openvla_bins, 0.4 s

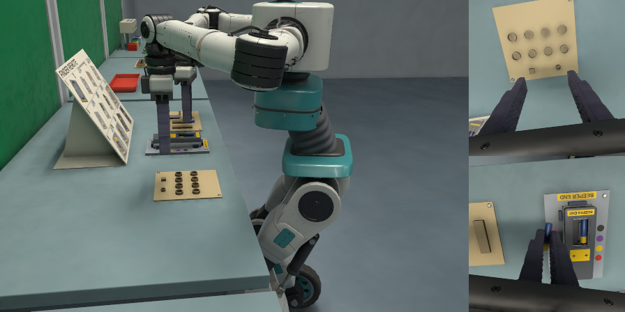R -149 -121 1305, -1 93 37, -7 37 -93, 10. L -164 -31 971, -1 93 37, 14 37 -92, 64. Base. Camera 1252, 2 -93 -37

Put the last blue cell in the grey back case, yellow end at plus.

128 149 96 130 92 114 18 128 128 128 128 128 128 127 128 128 128
